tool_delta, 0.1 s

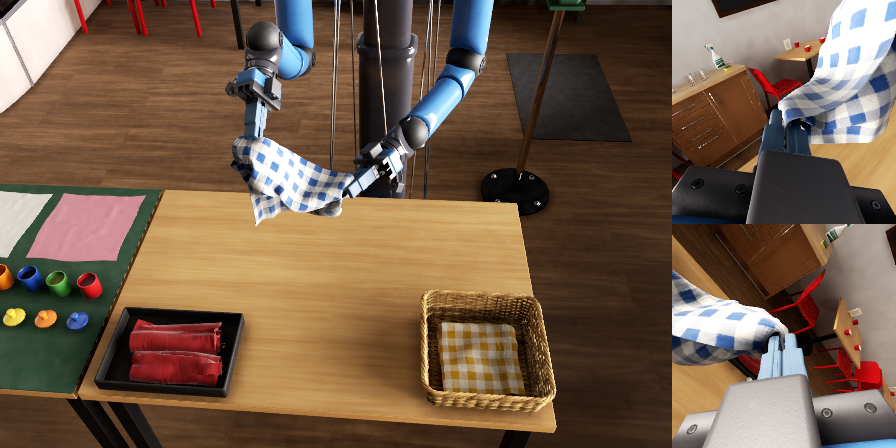R -189 712 949, -8 44 -89, -46 -81 -36, 5. L 2 839 916, -65 7 -76, -65 46 60, 6. Base. Camera 1156, -2 72 70, 100 3 0

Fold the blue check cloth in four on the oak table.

R493484509505504510499 L514484496497499516499 B500500500
